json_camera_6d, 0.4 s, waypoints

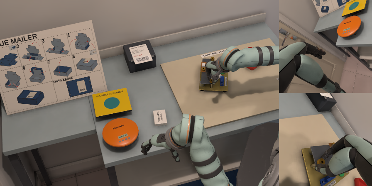R 286 -52 1636, 8 69 72, -48 -60 64, 6, tips 13 26 105, 13 53 106, 6 38 53. L 67 187 1251, 8 70 71, 91 23 -33, 81, tips 13 10 103, 18 -89 104, 3 -89 105. Base. Camera 1222, -8 -70 -71
{"right": {"position": [0.286, -0.052, 1.636], "rotation": [-0.876, 0.390, -0.283, -0.476, -0.604, 0.639], "gripper": 0.006, "thumb": [0.013, 0.026, 0.105], "index": [0.013, 0.053, 0.106], "middle": [0.006, 0.038, 0.053]}, "left": {"position": [0.067, 0.187, 1.251], "rotation": [0.396, -0.679, 0.619, 0.915, 0.231, -0.332], "gripper": 0.081, "thumb": [0.013, 0.010, 0.103], "index": [0.018, -0.089, 0.104], "middle": [0.003, -0.089, 0.105]}, "base": [0.000, 0.000, 0.000]}

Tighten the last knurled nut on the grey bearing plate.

{"right": {"position": [0.288, -0.051, 1.636], "rotation": [-0.255, 0.704, -0.663, -0.964, -0.127, 0.235], "gripper": 0.012, "thumb": [0.013, 0.022, 0.105], "index": [0.013, 0.057, 0.105], "middle": [0.006, 0.037, 0.056]}, "left": {"position": [0.067, 0.187, 1.251], "rotation": [0.395, -0.679, 0.618, 0.915, 0.232, -0.331], "gripper": 0.081, "thumb": [0.013, 0.010, 0.103], "index": [0.018, -0.089, 0.104], "middle": [0.003, -0.089, 0.105]}, "base": [0.000, 0.000, 0.001]}
